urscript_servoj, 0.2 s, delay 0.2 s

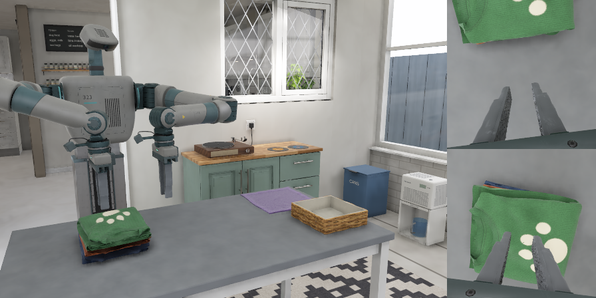R joints 100 25 -113 100 -84 70 -18, 602 -102 142, 0 1 -100, -100 0 0, 34. L joints 83 29 -88 100 83 -90 -19, 603 107 143, 0 0 -100, -100 0 0, 34. Torso joints 712. Base. Camera 1734 -276 517, -86 47 -19, 48 88 -1
servoj([1.7539, 0.4384, -1.9734, 1.7467, -1.4622, 1.2189, -0.3166]) # right
rq_move(187) # right
servoj([1.4472, 0.5021, -1.5276, 1.7491, 1.4558, -1.5719, -0.3252]) # left
rq_move(188) # left
set_torso([0.712])
set_base([0.000, 0.000, 0.0000])

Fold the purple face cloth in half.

servoj([1.7537, 0.4376, -1.9738, 1.7451, -1.4620, 1.2196, -0.3177]) # right
servoj([1.4460, 0.5020, -1.5275, 1.7466, 1.4554, -1.5704, -0.3276]) # left
set_base([0.003, 0.081, -0.0076])
